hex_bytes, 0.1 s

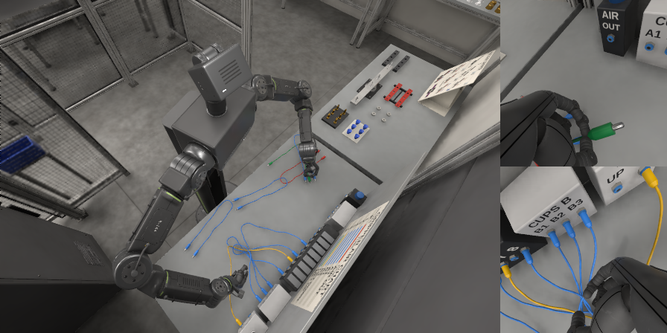R 12 1024 57, 54 35 76, 6 89 -46, 10, tips 14 24 91, 14 55 91, 5 37 62, -8 34 55, -18 34 49. L 322 1054 496, -27 90 -34, -89 -37 -28, 0, tips 15 -33 90, 19 -45 92, 6 -38 53, -8 -36 47, -19 -35 43. Base. Camera 1160, 2 89 46, 100 -2 0

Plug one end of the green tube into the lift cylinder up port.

800800800800800800DFE800800800800800800800800800800800800800800800800800800800800800FFF800800800800800800800800800800800800800800800800800800
